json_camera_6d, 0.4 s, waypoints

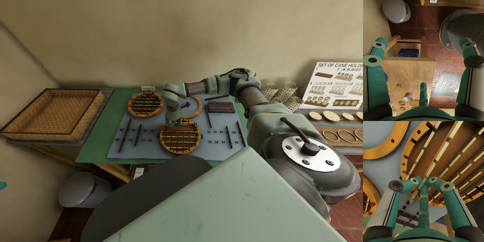R -41 16 711, 1 56 83, 3 83 -56, 1, tips 0 -11 147, 6 4 146, -5 5 145. L -515 190 266, 0 61 80, 86 -40 31, 142, tips 0 82 147, 71 -41 147, -71 -41 147. Base. Head -30 53. Camera 645, 0 -60 -80
{"right": {"position": [-0.041, 0.016, 0.711], "rotation": [1.000, -0.025, 0.011, 0.027, 0.829, -0.558], "gripper": 0.001, "thumb": [0.000, -0.011, 0.147], "index": [0.006, 0.004, 0.146], "middle": [-0.005, 0.005, 0.145]}, "left": {"position": [-0.515, 0.190, 0.266], "rotation": [-0.507, -0.686, 0.522, 0.862, -0.403, 0.307], "gripper": 0.142, "thumb": [0.000, 0.082, 0.147], "index": [0.071, -0.041, 0.147], "middle": [-0.071, -0.041, 0.147]}, "base": [0.000, 0.000, 0.000], "head": [-0.531, 0.919]}

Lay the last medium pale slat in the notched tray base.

{"right": {"position": [-0.040, 0.023, 0.715], "rotation": [1.000, 0.010, -0.019, -0.019, 0.828, -0.561], "gripper": 0.002, "thumb": [0.000, 0.005, 0.138], "index": [-0.010, -0.006, 0.135], "middle": [0.010, -0.005, 0.134]}, "left": {"position": [-0.515, 0.190, 0.266], "rotation": [-0.506, -0.687, 0.521, 0.862, -0.403, 0.307], "gripper": 0.142, "thumb": [0.000, 0.082, 0.147], "index": [0.071, -0.041, 0.147], "middle": [-0.071, -0.041, 0.147]}, "base": [0.000, 0.000, 0.000], "head": [-0.530, 0.919]}
